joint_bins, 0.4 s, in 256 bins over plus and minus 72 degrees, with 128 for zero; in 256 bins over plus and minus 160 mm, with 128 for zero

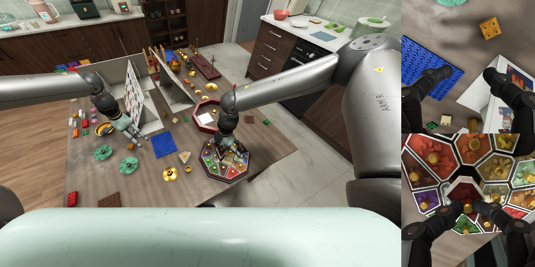R joints 102 21 -125 111 -59 0 -75, 449 -109 106, 0 -3 -100, -32 -95 3, 8, tips 0 -14 144, 23 96 133, 0 12 146, -23 101 130. L joints 105 54 -127 97 -64 7 8, 518 368 129, -1 -3 -100, 55 83 -3, 36, tips 0 27 145, 23 -103 129, 0 -26 147, -23 -102 129. Torso joints 783. Base. Head 0 56. Camera 127 1 718, 56 0 -83, 0 -100 0

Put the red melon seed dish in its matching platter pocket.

120 127 126 122 131 122 124 0 128 128 128 128 128 128 128 128 128 128 128 128 128 128 128 128 128 128 128 75 128 128 128 128 128 128 128 128 128 128 128 128 129 128 128 128 128 128
